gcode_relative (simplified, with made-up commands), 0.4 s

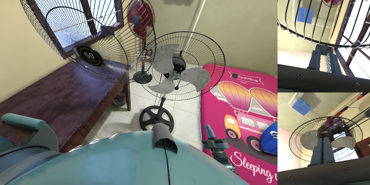R 416 -361 661, 95 26 19, 4 50 -87, 3. L 440 288 1332, 100 -5 -1, 5 100 0, 14. Base. Head 12 49. Camera 106 18 1245, 65 13 -75, 20 -98 0

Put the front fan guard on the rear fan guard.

T1 G91 G1 X0.0 Y0.0 Z0.0 A0.0 B0.0 C0.0 S6.3
T2 G91 G1 X0.0 Y0.0 Z0.0 A0.0 B0.0 C0.0 S3.8
M100 (base) 10.6 -40.8 -1.7
